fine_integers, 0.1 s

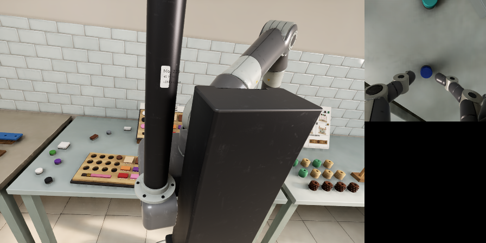R 352 -428 49, 4 3 -100, 86 51 5, 39, tips 0 -32 176, 30 125 157, 0 30 178, -30 125 157. Base. Camera -347 206 689, 84 -27 -48, -24 -96 11
35245,-42808,4859,15395,27104,708,3884,0,-3227,17623,3034,12459,15696,0,2986,17845,-3034,12476,15686,0,0,0

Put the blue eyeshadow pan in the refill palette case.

35467,-42774,4445,15388,27105,705,3915,0,-3195,17619,3034,12400,15758,0,2998,17839,-3034,12516,15710,-1,1,-1
